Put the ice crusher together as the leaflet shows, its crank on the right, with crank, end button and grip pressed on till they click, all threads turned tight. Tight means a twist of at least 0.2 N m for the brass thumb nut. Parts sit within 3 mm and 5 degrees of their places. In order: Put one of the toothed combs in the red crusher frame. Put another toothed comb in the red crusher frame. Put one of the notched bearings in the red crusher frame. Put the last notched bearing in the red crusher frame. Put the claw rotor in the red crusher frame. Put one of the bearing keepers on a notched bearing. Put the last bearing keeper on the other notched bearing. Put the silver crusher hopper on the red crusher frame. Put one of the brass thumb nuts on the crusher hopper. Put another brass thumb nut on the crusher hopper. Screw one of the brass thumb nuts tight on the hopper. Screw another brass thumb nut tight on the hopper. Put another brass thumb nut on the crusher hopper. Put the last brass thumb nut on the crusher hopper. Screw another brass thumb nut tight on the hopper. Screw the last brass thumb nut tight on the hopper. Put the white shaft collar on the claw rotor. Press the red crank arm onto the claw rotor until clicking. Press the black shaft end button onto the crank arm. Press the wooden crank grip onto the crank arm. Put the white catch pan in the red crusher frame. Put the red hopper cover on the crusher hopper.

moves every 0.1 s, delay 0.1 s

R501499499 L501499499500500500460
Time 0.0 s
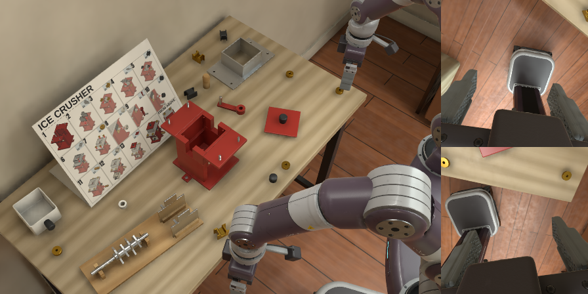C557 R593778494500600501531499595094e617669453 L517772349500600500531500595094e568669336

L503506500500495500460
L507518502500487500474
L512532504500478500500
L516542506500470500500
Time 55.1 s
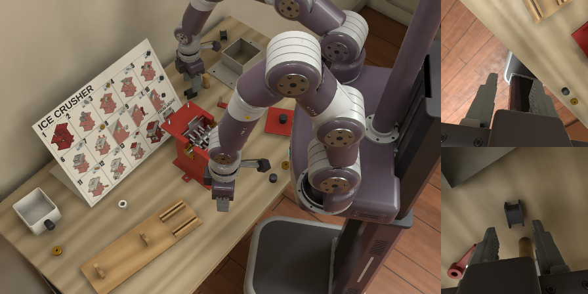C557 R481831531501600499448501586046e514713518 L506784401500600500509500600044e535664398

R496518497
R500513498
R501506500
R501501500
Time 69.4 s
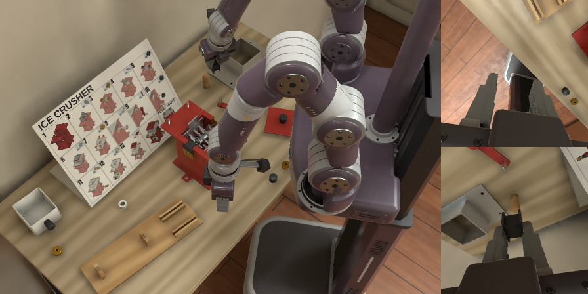C557 R499798521486595527412501453023e540682498 L506785401500600500509500600044e535664398

R501491440499484499500
R502492440499484500500
R503494443499485500500
R504498447498487500500
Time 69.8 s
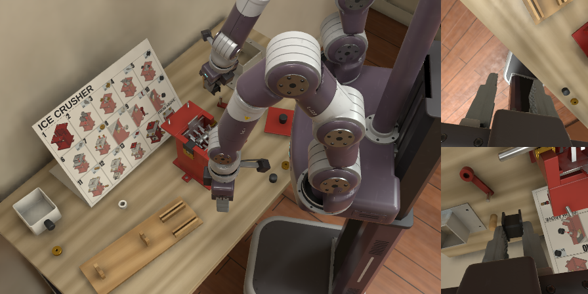C557 R499794499481595525423501436023e544678485 L506785401500600500509500600044e535664398

R503505458498491501500
R503510470499495501500
R502508484
R501503495499499500500
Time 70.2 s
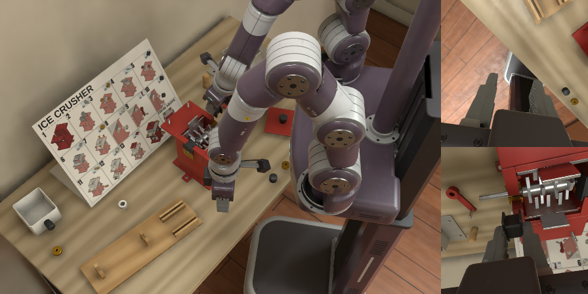C557 R500795477477595521434501425023e545679476 L506785400500600500509500600044e535664398

hold
hold
hold
hold
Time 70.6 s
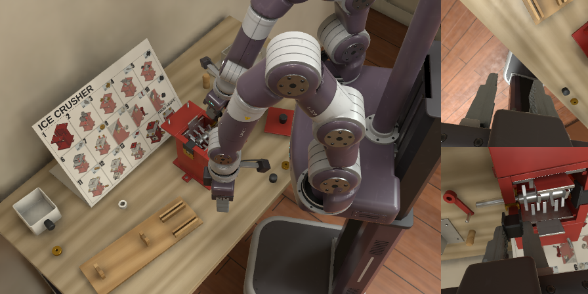C557 R500796476477595520435500424023e545680475 L506785401500600500509500600044e535664398

R501499500
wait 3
R502504501500500499500
R503508500
R502509500
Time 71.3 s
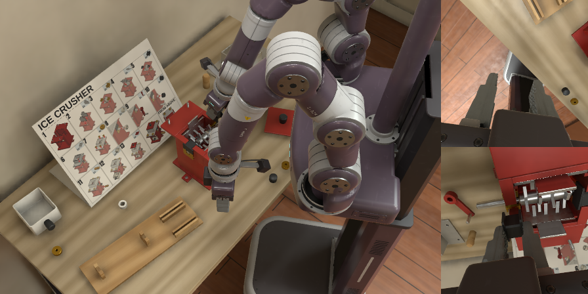C557 R501797476478595520435501424023e544680475 L506785401500600500509500600044e535664398

R501507500500500500500
R501507500
R501506500
R501504500
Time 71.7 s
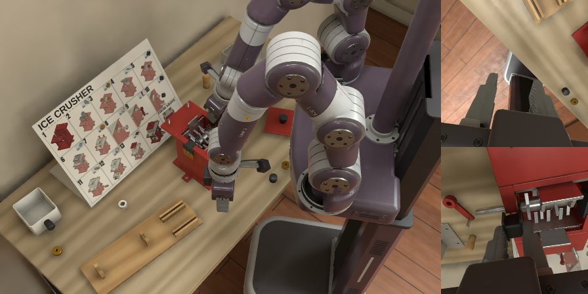C557 R501801476478595520435501424023e542683474 L506785401500600500509500600044e535664398

hold
hold
hold
R501504500
R501510501
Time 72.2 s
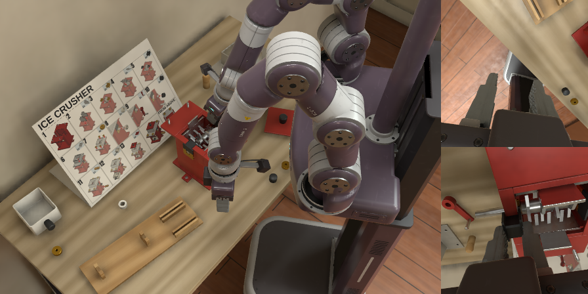C557 R501802476478595520435501424023e542684474 L506785401500600500509500600044e535664398

R501511501
R501508500
hold
R501501500
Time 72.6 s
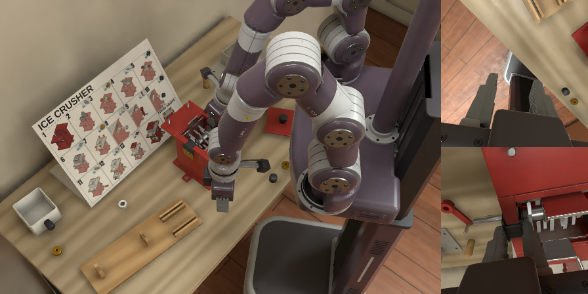C557 R501806476478595520435501424023e541688474 L506785401500600500509500600044e535664398

hold
hold
R500500500500500500510
R500500500500500500506
hold
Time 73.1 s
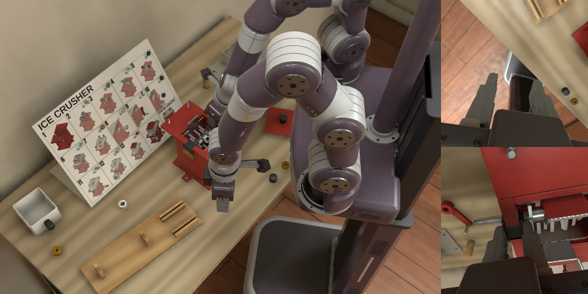C557 R501806476478596520435501424027e540688474 L506785401500600500509500600044e535664398

hold
R503493502499501500500
R505483505499503499500
R510479515498509497533
